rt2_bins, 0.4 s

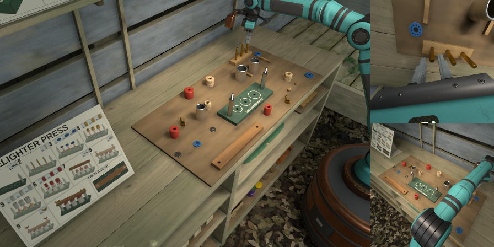R 863 -298 114, 0 0 -100, -10 100 0, 26. Camera 513 1213 960, 31 -64 -70, -90 -44 0

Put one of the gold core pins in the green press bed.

0 128 128 120 128 128 128 194
